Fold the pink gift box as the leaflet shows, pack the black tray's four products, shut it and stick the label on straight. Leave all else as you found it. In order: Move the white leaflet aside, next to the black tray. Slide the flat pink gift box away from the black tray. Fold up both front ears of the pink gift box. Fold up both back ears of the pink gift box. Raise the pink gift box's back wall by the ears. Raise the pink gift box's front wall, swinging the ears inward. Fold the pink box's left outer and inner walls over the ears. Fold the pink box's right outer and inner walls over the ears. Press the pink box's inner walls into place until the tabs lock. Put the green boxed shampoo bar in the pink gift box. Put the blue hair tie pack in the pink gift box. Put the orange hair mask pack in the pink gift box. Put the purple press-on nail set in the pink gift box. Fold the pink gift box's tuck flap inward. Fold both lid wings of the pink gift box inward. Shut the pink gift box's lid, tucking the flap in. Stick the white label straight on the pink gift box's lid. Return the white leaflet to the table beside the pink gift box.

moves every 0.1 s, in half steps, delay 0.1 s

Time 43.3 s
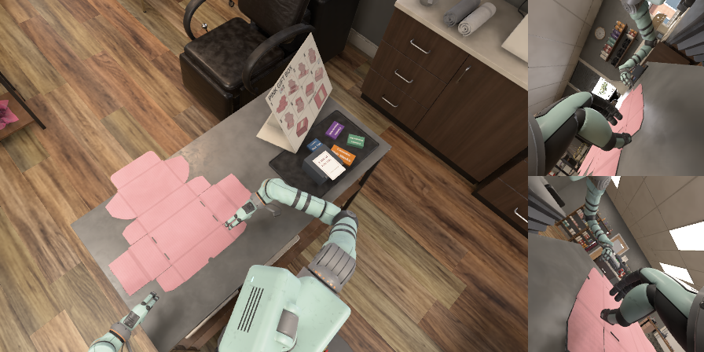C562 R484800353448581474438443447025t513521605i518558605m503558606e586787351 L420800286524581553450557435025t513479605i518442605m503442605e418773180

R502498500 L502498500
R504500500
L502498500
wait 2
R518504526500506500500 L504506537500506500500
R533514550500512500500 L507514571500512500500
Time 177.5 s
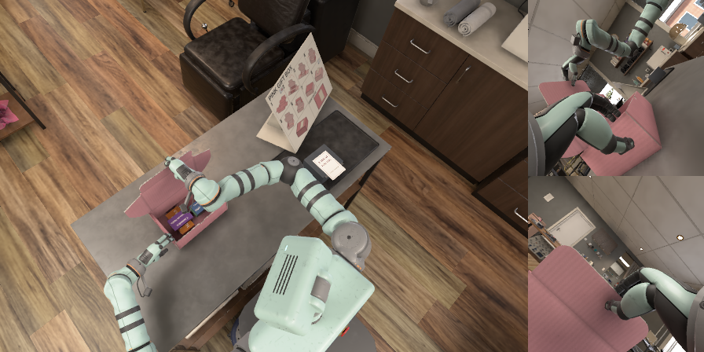C562 R435740381451570551451429551000t514535603i518544605m507544605e533744381 L428794333540573555457568441040t513487605i518435605m504434605e432787233

R518520484520500518500
R518524484519500516500 Lm500508499
R518530484515500516500
R516536483513500511500t504528483m497487492
R513542487509500509500e510526497 Li500501501
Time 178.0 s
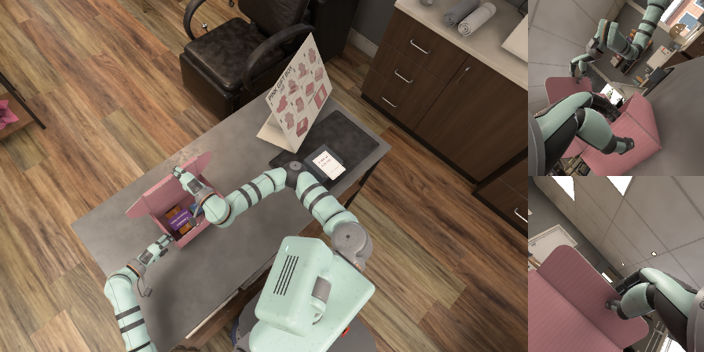C562 R440744376440550563466413536000t514536603i518545605m507545605e537753381 L428794333540573555457568441040t513487605i518435605m503434605e432787233

R511544491507500507500 Lm501508498
R509540493506500505500t502515493i499489495m500493497
R507534495t500501499i500501500m503500500
R505534494t501501500m503501501
R500534496t500501499i500502500m502501500
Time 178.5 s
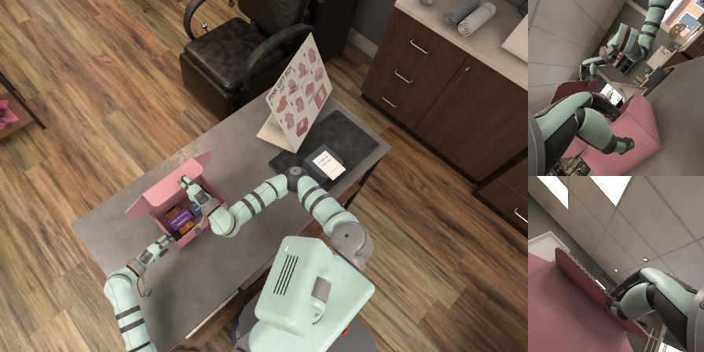C562 R443753372437541566472409530000t514533604i518544605m504545605e539760380 L428794333540573555457568441040t513487605i518435606m503434605e432787233

R498532500
R498532502t500502499i500500499m500499499e500508498 Li499501499
R496532502t500498499i500504500m501502499e498506498 Li499500499
R494530503t500493499i500509499m500506498e498508496
R494528503t500495499i500506499m499502498e500508496
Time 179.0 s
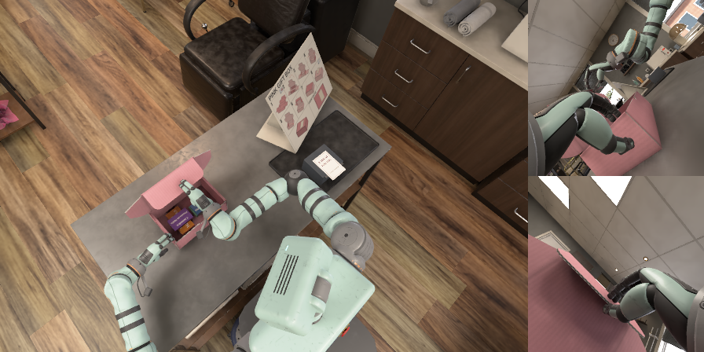C562 R443761372437541566472409530012t513528604i518551605m506554606e539763379 L428794333540573555457568441040t513487605i517435605m503434605e432787233

R495524506t499489500i499510499m499506498e500506496
R513506493496500496500t499494501m497502499e506506501
R543478468494500495500t499495501i499505501m497502499e518510504 Li501500500
R566458464489502493500t500495501i500503501m497503500e526514505
R570450483479504490500m497503499e528514505 Lm500509499
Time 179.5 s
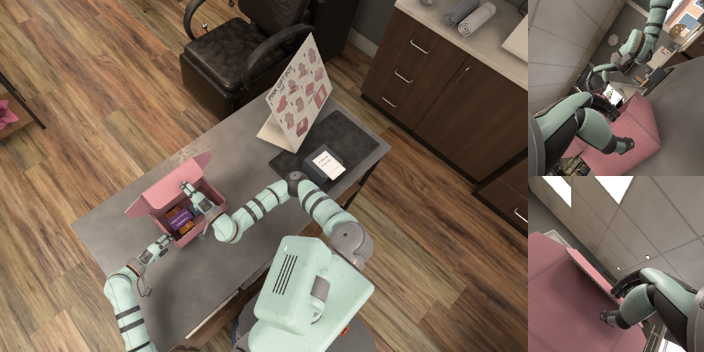C562 R446763369437544565470410531032t513518604i517563605m504563605e541765379 L428794333540573555457568441040t513487605i517435605m504434605e432787233

R562458506473508491500t500497500m498503500e524518502 L502496498
R548472525469512493500m500500501e518520498 L502482498
R537480536466512495500 L500460500496496498500t500497499i500502500m500502499
R532482537466512497500m502498501 L496438500493488493500t500499500m500497501
R532484539468514497500 L494436497489480491500t500499500i500501500m500495501
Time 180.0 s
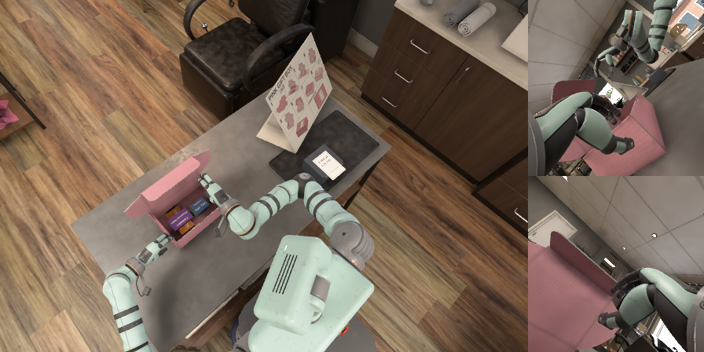C562 R461755372446564554467424556038t512514605i517564605m502565605e548770379 L428790333540574554458567439036t513487604i518435605m504441604e431785232

R532486539468514497500 L492448497487474487500
R532486539466514497500e495518487 L490462499487470485500
R530486539466514497500e489514487 L488466501485470484500m500499500
R528488541468514497500 L488466499485470484500
R524488541468514497500 L490468499485470484500
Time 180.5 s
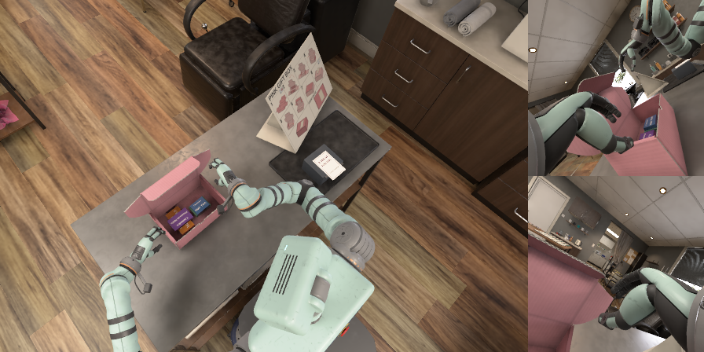C562 R470752382454581537473448581037t512514605i518564605m504564605e547776375 L425777333536576554483562423037t513486604i518436605m504436605e426778226

R518488540468512497500 L490468499487472485500
R514488540468512497500 L490466499487472485500
R506490541468514497500 L488466499485470484500e481456490
R498492540468514497500 L488468499485470484500
R492492541468514497500e453472487 L490466501485470484500
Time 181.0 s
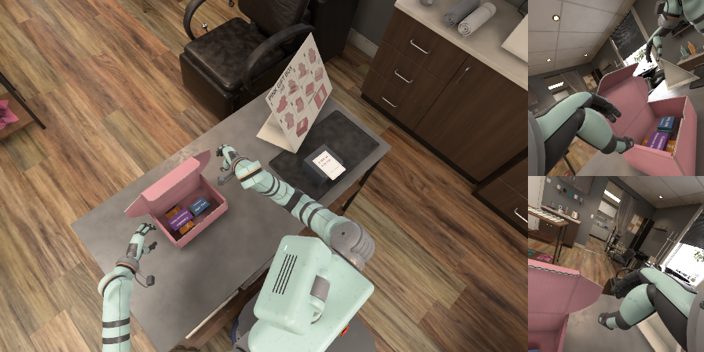C562 R474750393459590514482477596037t512514605i518564605m504564605e537778368 L421769332532579553515551415037t513486604i518436605m504436605e420766220

R486494541468514497500e458464494 L490466501485470484500
R480494540468514497500e462456498 L490468501485470484500
R476494540468512497500e471448511 L488470501485470484500
R474496542468512497500e485440527 L488470503486470483500
R474496544468514497500e495434532 L487472505486470483500
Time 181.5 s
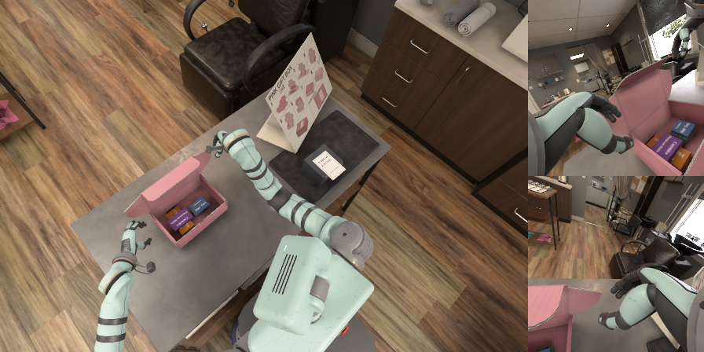C562 R469749403463592491492506599037t512514605i518564605m504564605e525767366 L417761333529581551542537417037t513486604i518436605m504436605e416754220

R478494538472514497500e497438528 L489474507483470484500
R485494527480510500500e498454520 L487476509483470484500
R494494516490506501500 L485476511485472484500
R501494506 L485478513485472486500
L484482515485470486500
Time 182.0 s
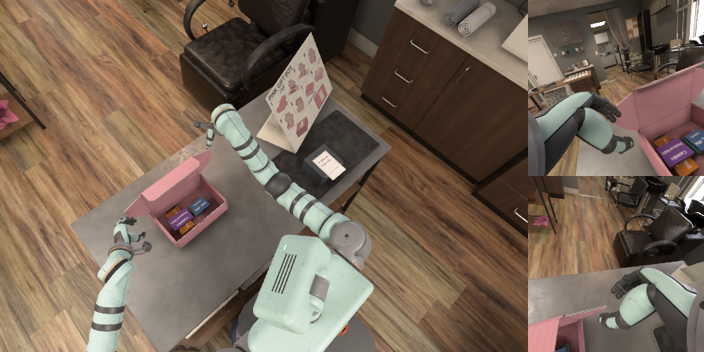C562 R462750412464588470502533594037t512514605i518564605m504564605e523754371 L412754335528584546571514431037t513486604i518436605m504436605e413745227

L484484517485470484500
L484486517485470484500
L484488519485470484500
L482488522485470486500
L480490522485470486500
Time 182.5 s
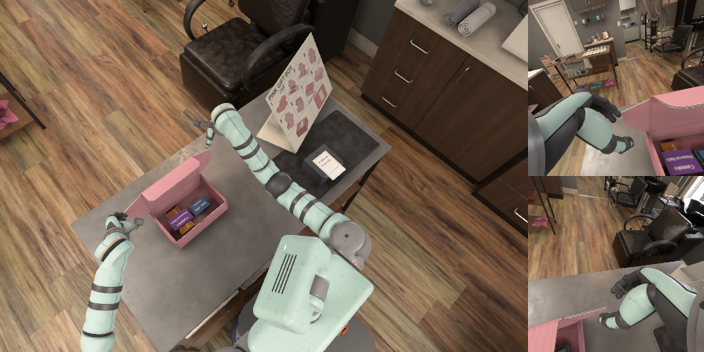C562 R462749412463588471503532595037t512514605i518564605m504564605e523754372 L407751339528586542588494454037t513486604i518436605m504436605e412737239

L482492522485472486500
L482492522485472486500
L480492524485470484500
L480492524485470484500
L484494521487474489500
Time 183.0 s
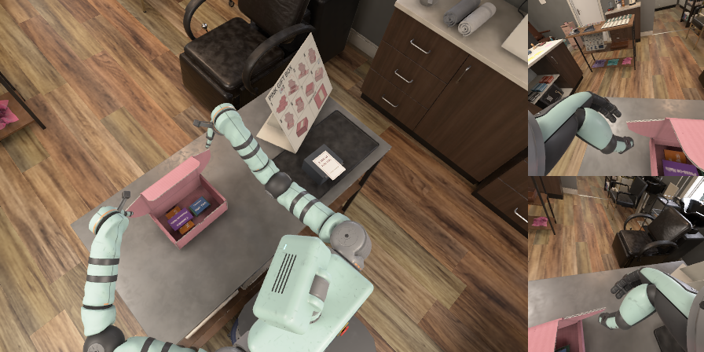C562 R462749412463588471503532595037t512514605i518564605m504564605e523754372 L401750345530588538595477479037t513486604i518436605m504436605e414729254

L488494515491480493500
L495494508496488496500
hold
hold
hold
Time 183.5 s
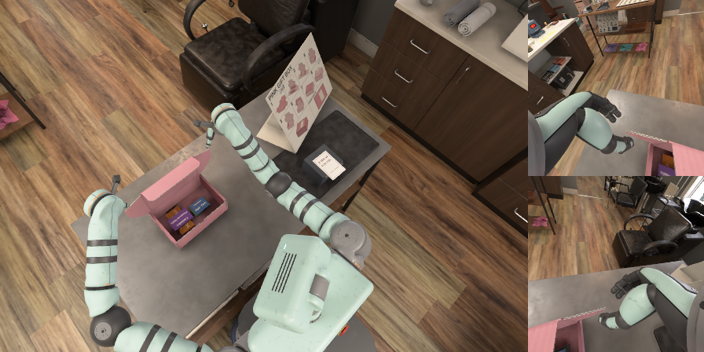C562 R462749413463588471503532595037t512514605i518564605m504564605e523754371 L397749350531588536594467499037t513486604i518436605m504436605e417725262

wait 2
L502498498
R505494494
hold
L504496496
hold
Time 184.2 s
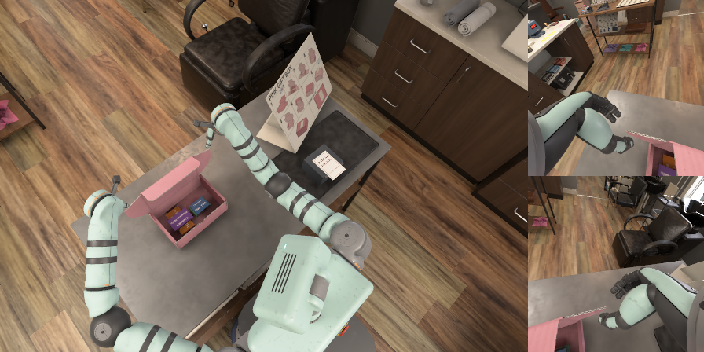C562 R462749412463588471503532595037t512514605i518564605m504564605e523754371 L397749350531588536594467499037t513486604i518436605m504436605e417726262

hold
R497518490 L509518507498500500500
R488540481 L517540514
R484548480498500500500 L520546518
R484544480 L518544518
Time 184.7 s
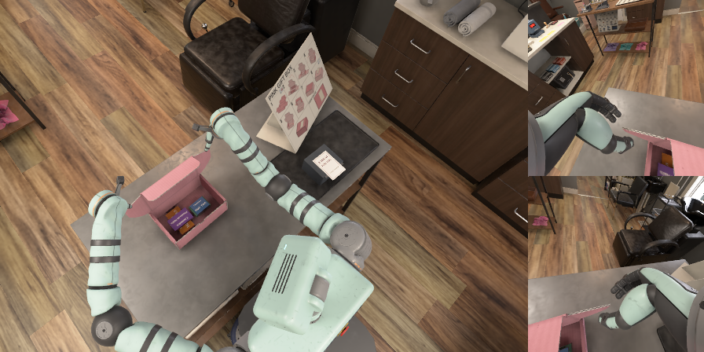C562 R461754410463588471503532595037t512514605i518564605m504564605e523757370 L399754351531588536594467499037t513486604i518436605m504436605e417728263

R488534483 L515534514
R493520487 L513522507
R499508494 L510508503
hold
hold
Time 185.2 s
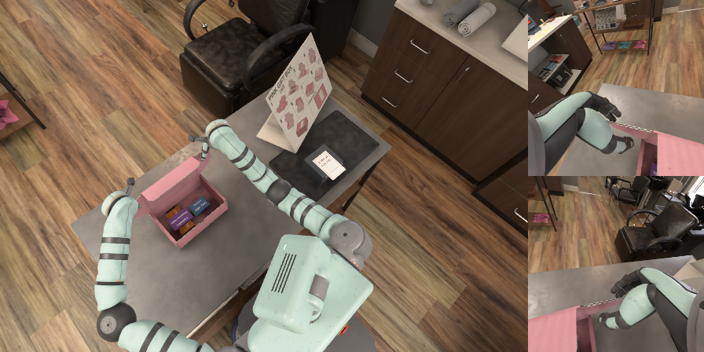C562 R457762407463588470503533594037t512514605i518564605m504564605e524762369 L402762355531588536594467499037t513486604i518436605m504436605e418732265

Rt500503500i500497500m500497500 Lt500497500i500502500m500503500
Rt500505500i500495500m500495500 Lt500495500i500504500m500505500
Ri500495500m500495500 Lt500495500m500505500
Rt500505500i500495500m500495500 Lt500495500i500504500m500505500
Rt500504500i500495500m500494500 Lt500496500i500504500m500505500
Rt500504500i500495500m500494500 Lt500496500i500504500m500505500
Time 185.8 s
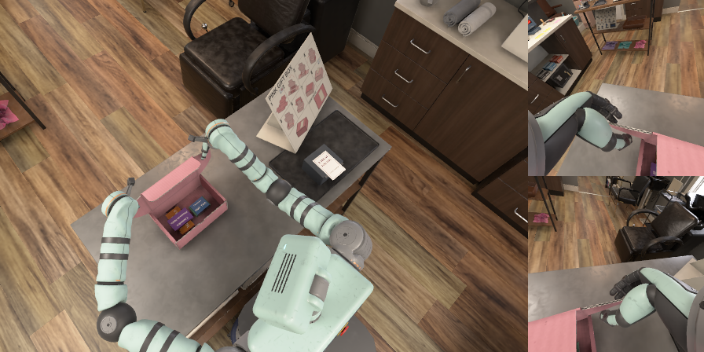C562 R457762407463588470503533594026t513520605i517558605m504559606e524762369 L402763355531588536594467499027t513480605i518440605m504441605e418732265

Rt500504500i500494500m500494500 Lt500496500i500504500m500506500
Rt500505500i500494500m500494500 Lt500496500i500504501m500506500
Ri500494500m500499500 Lt500496500i500504501m500503500
Rt500499500i500494500m500500499 Lt500501500i500505500m500500499
Rt500499500i500494500 L502498498i500507499
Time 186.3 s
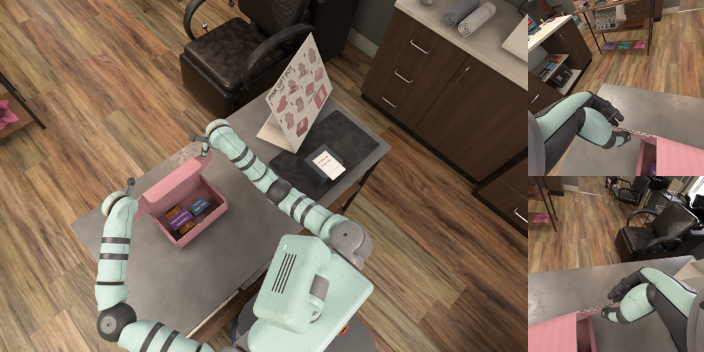C562 R457762407463588470503533594015t512524605i517550606m504553606e524762369 L402762355531588536594467499017t513476605i518446606m504446606e418732265

Ri500494500 Li500507499
Rt500502500
Rt501513497i500494497m500496499 Li500504500
Rt502519494i499491495m500494498 Li500504500
Li500504500
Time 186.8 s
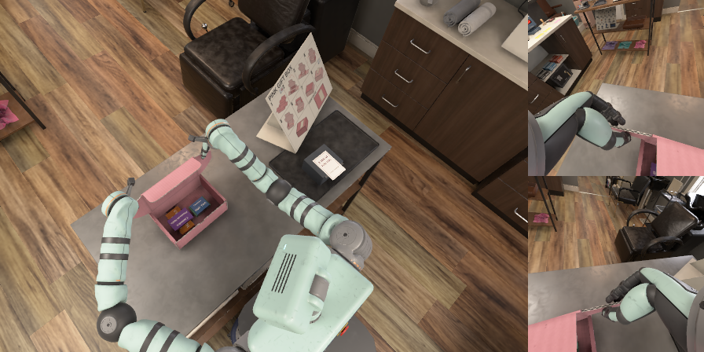C562 R457762407463588470503533594011t512524605i517543605m504554605e524762369 L402763355531588536594467499016t512478605i518454605m504446605e418732265

Rt503516494i499493496m500490496 L502496498t501493499i499503499m500502500
Rt504518493i500491496m500489496 Lt502479494i499510495m500506498
Rt504521491i500489494m500488495 Lt504468486i498516490m500510496
Rt505524489i499487493 Lt503476490i499512493m500509496
Rt505527487m501488494 Lm500509496
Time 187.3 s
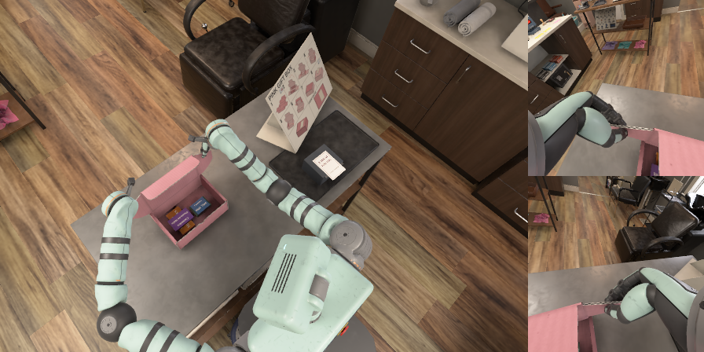C562 R457763407463588470503533594002t511530603i518538602m503551605e524762369 L402763355531588536594467499002t512469603i518461603m504447605e418732265

R502500496t506529485i498486492m501487494 L504498496t505477489i498512493m500510496
R503502492i499486491 L506500497t506474486i499515491m500511495
R507502489t507529484i498484490m500487494 L511502493
R512502485i498483490 L515502489t506472485i498517490m501514494
R510502481e505512494 L519502490
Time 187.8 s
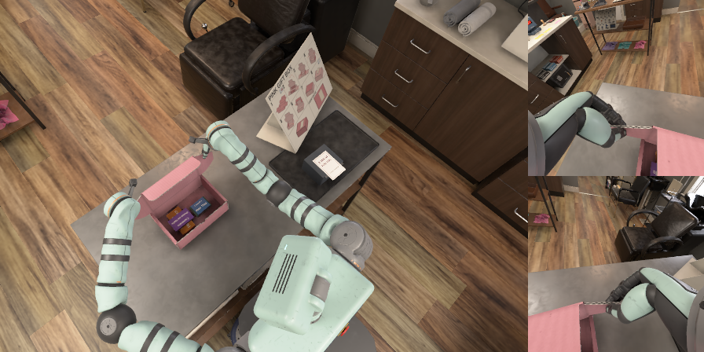C562 R458763406463588471503533594000t510531603i517538602m504550604e524763368 L403763354531588536595468499001t511468603i517461603m503448604e418732264

R508502479e506510499 L519502492
R506502482e504506498 L515500495
Rt510529485
Lt509473485i498517490
hold
R499502490 L508500501
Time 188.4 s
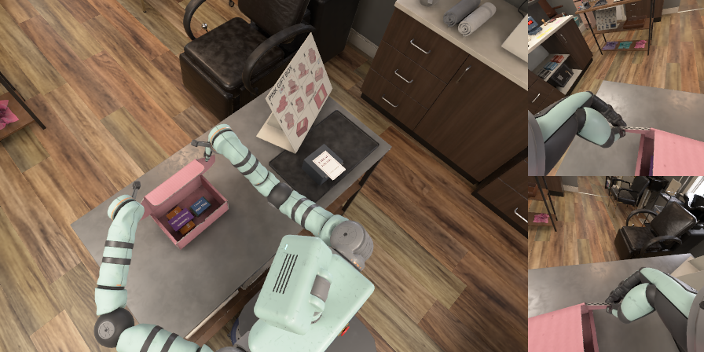C562 R460763403463588471503532595000t509532603i517538603m505550605e525765367 L406763352530588536595468499000t509468602i517462603m506450604e417732262

R508504477e504514496 L523502492
R518506462e505526488 L540506484t510473486
R508502457500500500500e496522481 L543502492
R494498461t511529484e507502507 L539498508t511473485i498518489
R483498464e516486524 L538496518i498520488m499508496
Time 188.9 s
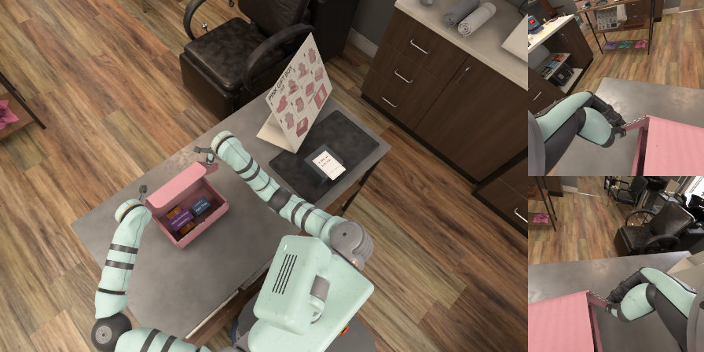C562 R462763398462588472504532595000t511532603i518539604m505546603e526770365 L411764349530588536595468500000t510468603i518460604m505453603e416732260

R481498468m499498499e508480521 L538498524t508471483i498520488m499502499
R473498469496498500500t504531483m499501501e499478512 L531498531t506470483m499499501
R471500471t500530483i498476486m499503502e497480510 L529498531t503472485m500500501
R491506467498496504500t496525487m500499500e515500514 L533508509504504498500t499473486i499525486m500501500
R516518457499494508500t493523488e538522518 L540518484508506501500t495476488i499527485
